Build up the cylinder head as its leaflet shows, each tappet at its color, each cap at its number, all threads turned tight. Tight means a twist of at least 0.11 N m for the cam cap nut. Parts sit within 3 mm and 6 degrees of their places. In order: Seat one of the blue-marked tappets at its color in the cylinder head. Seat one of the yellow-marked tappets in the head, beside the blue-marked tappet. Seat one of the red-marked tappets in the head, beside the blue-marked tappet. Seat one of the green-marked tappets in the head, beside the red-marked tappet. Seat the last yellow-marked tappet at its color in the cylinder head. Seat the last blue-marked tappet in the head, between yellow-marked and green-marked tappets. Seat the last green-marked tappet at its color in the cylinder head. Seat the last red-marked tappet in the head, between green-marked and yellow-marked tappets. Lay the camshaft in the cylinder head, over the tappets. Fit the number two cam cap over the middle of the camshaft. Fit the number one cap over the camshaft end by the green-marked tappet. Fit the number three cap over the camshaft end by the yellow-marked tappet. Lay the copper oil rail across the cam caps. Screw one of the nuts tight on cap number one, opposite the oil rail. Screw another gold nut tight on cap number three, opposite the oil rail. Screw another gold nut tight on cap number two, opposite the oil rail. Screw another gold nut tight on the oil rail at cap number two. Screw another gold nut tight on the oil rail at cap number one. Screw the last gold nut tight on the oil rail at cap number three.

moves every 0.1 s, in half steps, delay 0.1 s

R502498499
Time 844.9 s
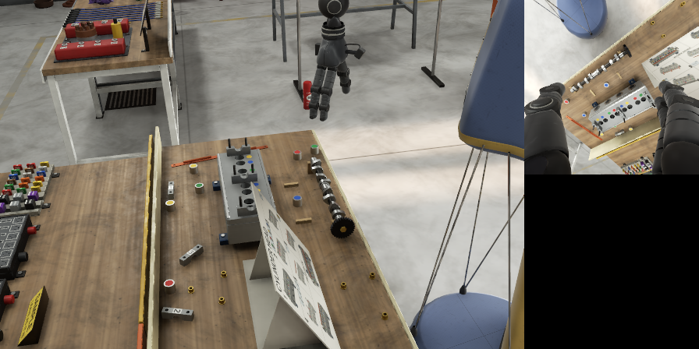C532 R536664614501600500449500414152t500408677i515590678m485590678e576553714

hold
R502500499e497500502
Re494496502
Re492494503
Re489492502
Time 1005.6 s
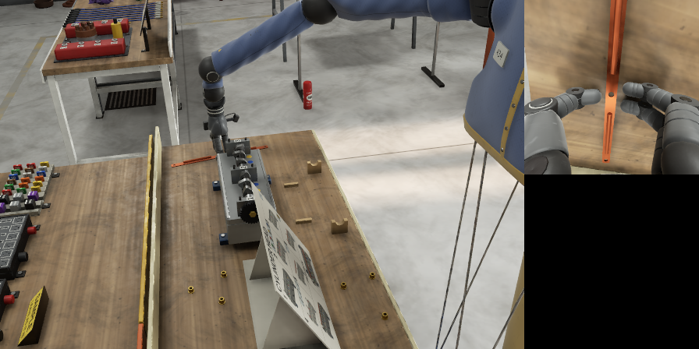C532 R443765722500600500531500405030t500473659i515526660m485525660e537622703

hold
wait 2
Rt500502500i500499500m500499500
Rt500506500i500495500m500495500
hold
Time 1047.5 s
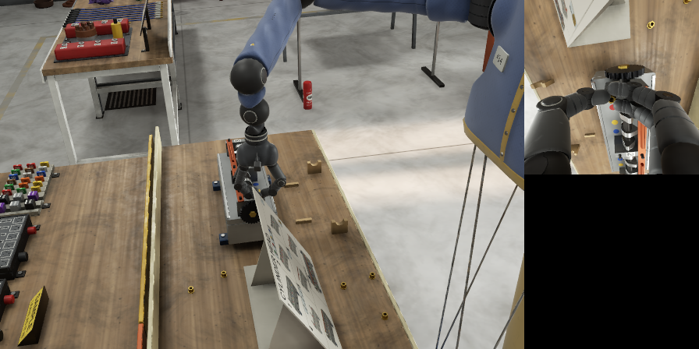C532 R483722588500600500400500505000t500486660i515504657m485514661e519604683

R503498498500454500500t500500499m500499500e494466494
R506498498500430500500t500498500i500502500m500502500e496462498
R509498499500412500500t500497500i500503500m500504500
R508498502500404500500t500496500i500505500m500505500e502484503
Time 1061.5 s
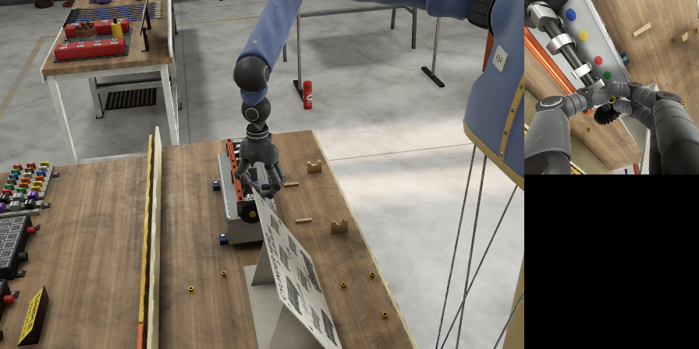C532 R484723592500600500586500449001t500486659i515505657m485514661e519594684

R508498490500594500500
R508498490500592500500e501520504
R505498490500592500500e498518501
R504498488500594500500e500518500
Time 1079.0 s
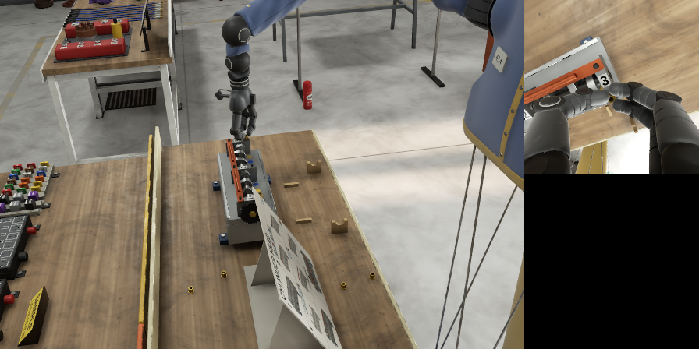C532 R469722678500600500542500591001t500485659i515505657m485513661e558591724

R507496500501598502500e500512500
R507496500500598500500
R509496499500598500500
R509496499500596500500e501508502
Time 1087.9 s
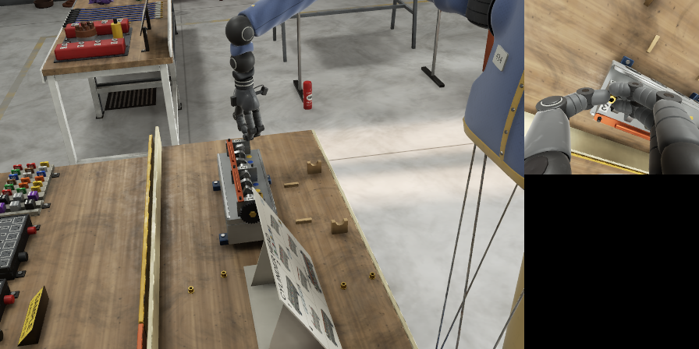C532 R473722678500600500542500409001t500486659i515505657m485514661e562598727

R501498487498596501500e494508499
R500498488498596501500e492506498
R498496489500594500500e490508495
R498496489500596500500e490508495
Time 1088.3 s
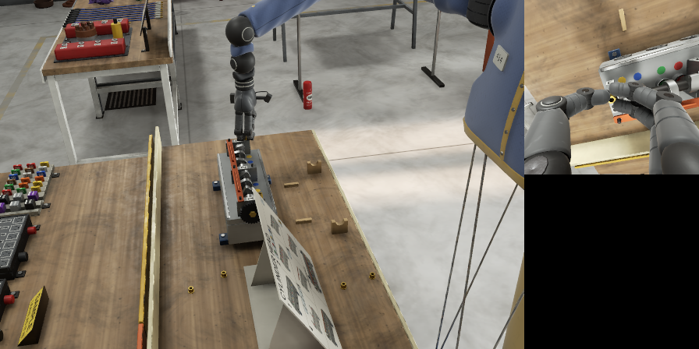C532 R473722677500600500471500404001t500486659i515505657m485514661e562599727

R496496491500596500500
R495496492500596500500
R493496493499596503500
R494496494499596503500e493508497
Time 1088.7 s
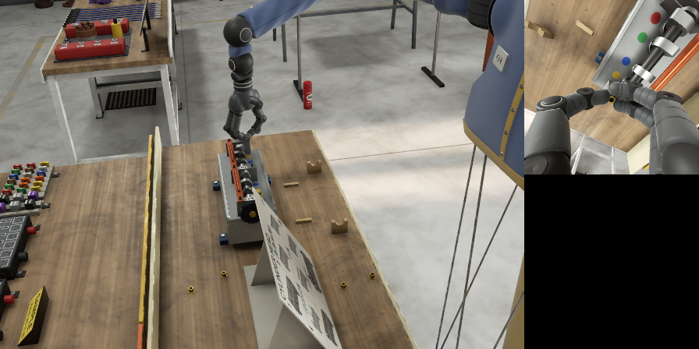C532 R472722675500600500415501447001t500486659i515505657m485514661e560601726

R493498497500594500500e491508494
R493498497500594500500
R493496500501596502500
R494496502499596503500e493506497
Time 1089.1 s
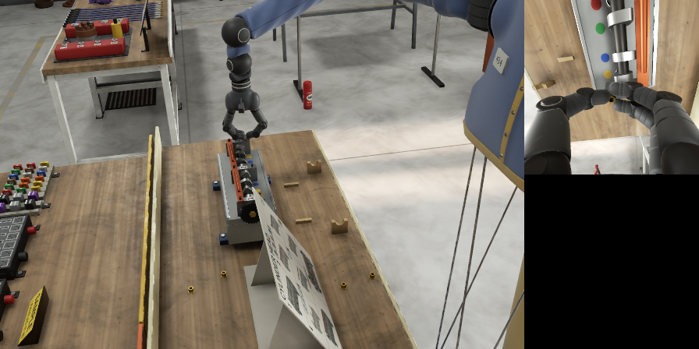C532 R470722675500600500401500516001t500486659i515505657m485514661e560603725

R497496502498586501500
R498496501498552501500
R500496500501518502500
hold
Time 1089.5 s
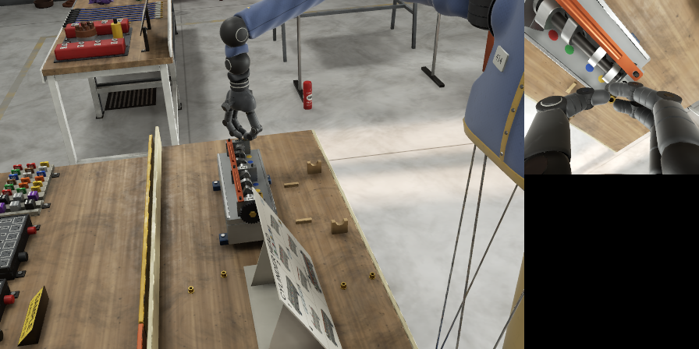C532 R469722676500600500427500568001t500486660i515505657m485514661e560604725

hold
R503498498500478500500t500506496m500494498
R505498497500452500500t500502499m500498499
R505496497500428500500t500499500i500501500m500501500e493494497
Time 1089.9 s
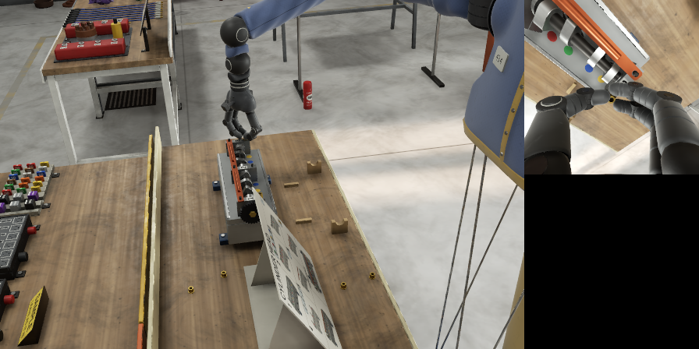C532 R469722676500600500424500565001t500486659i515505657m485514661e560604725

R507498496500412500500t500497500i500503500m500503500
R509498496500404500500t500496500i500504500m500504500
R511498498500402500500t500496500i500506500m500504500
R509496499500404500500t500498500i500507502m500501500e497490499
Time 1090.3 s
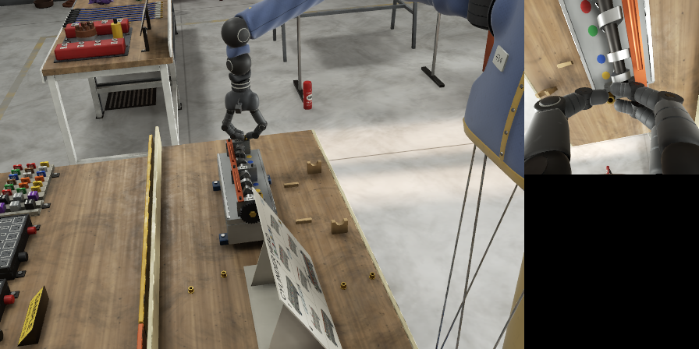C532 R470723675500600500400500509006t500483660i515507657m485516661e560603726

R509496499502404499500t500500499i500506502
R508494497500404500500i500504502m500499499
R510498501500404500500i500503501
R508496505500404500500e499494503
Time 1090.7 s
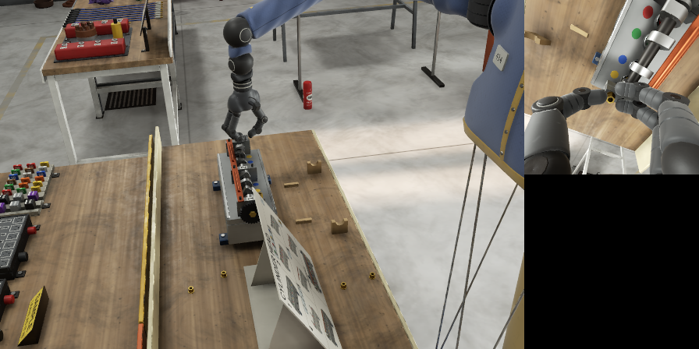C532 R472723675500600500420500441012t500482659i515514659m485517661e561601726

R507496503502404499500e495488496
R505496504502404499500
R503496505500404500500
R503496505500406500500
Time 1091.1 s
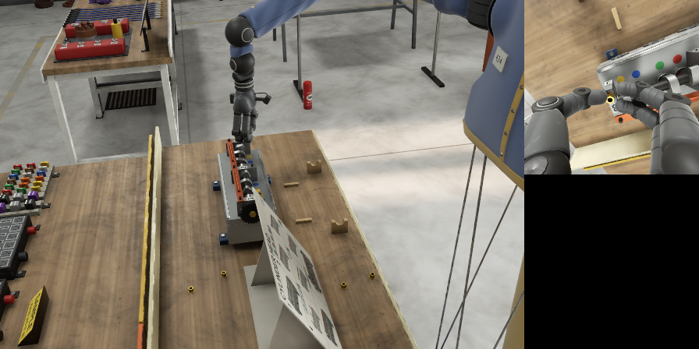C532 R473723676500600500479500402012t500482659i515516660m485517660e561599726

R503496505500408500500e498494497
R502496506500408500500
R498496504500408500500
R499498503502406499500e492494498
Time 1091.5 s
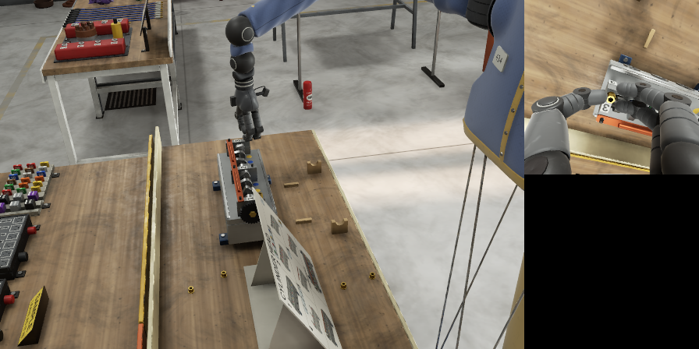C532 R472722678500600500548500412012t500482659i515516660m485517660e562598727

R499496503502404499500
R497496502500404500500
R496498501500404500500e492492495
R496496501501404502500
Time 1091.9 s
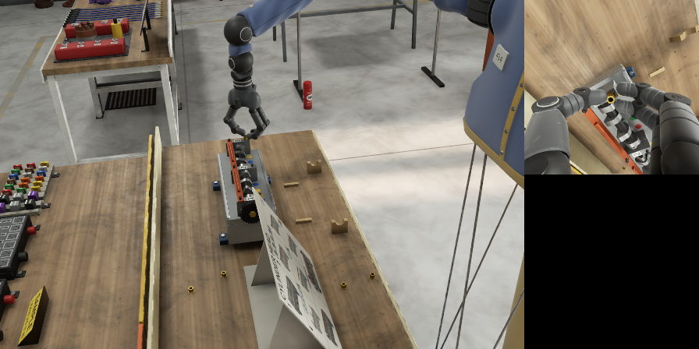C532 R472723679500600500593500464012t500482659i515516660m485517660e561597726

R494494499501404502500
R496494498500404500500e491490494
R498496497500404500500
R497496495500404500500
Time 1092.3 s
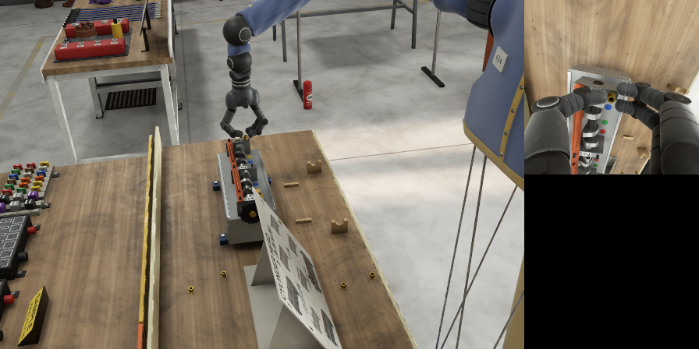C532 R470723679500600500593500536012t500482659i515516660m485517660e559594725

R496496493502404499500e482488488
R496496493502404499500e482486488
R499496491500404500500e486490490
R502498492500404500500e490492492
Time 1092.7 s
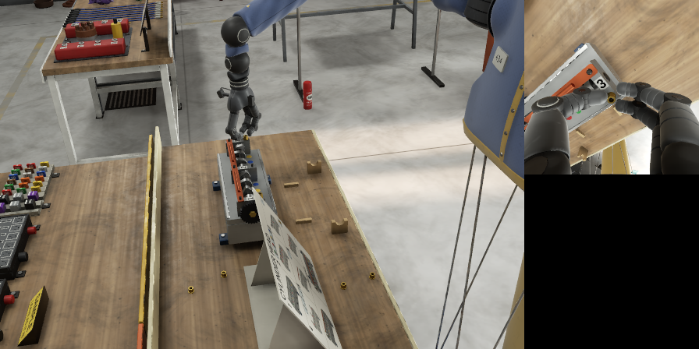C532 R469722678500600500547500589012t500482659i515516660m485517660e557591723

R503496493500408500500
R501496494500440500500
R502496496500478500500
hold
